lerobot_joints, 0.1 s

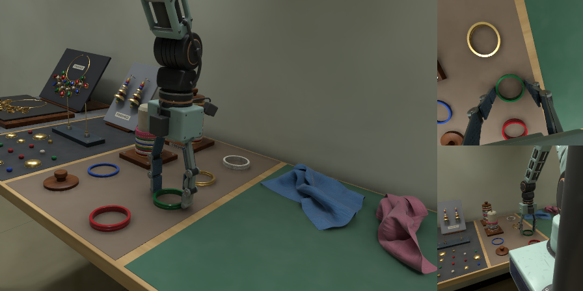R joints 28 43 18 110 -26 31 10, 476 -103 26, -1 -1 -100, -3 -100 1, 79. Torso joints 375. Base. Camera 14 -524 355, 78 53 -34, 59 -80 9
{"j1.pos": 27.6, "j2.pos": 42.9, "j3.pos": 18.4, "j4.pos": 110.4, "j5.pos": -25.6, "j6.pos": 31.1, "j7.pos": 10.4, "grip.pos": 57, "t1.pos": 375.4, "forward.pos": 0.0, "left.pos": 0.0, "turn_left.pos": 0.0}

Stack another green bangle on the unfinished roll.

{"j1.pos": 27.6, "j2.pos": 42.9, "j3.pos": 18.4, "j4.pos": 110.3, "j5.pos": -25.6, "j6.pos": 31.1, "j7.pos": 10.4, "grip.pos": 49, "t1.pos": 375.4, "forward.pos": -0.1, "left.pos": 0.0, "turn_left.pos": 0.0}
